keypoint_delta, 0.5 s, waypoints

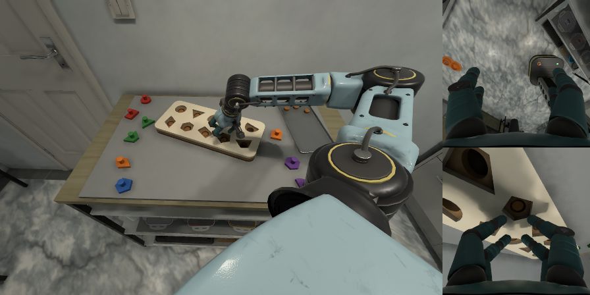R 6 471 470, -18 93 33, -88 0 -47, 31, tips 18 -22 131, 19 25 131, -19 16 130, -19 -17 129. L -532 300 -124, 0 100 0, 73 0 68, 112, tips 19 66 131, 19 -66 131, -19 -66 131, -19 66 131. Base. Head -43 51. Camera 546, 0 78 63, 100 0 0

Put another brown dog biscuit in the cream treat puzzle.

R673490616476500497494500486t500500500i500498500m500506501r500495501 L501500500499499500499499500 B500500500
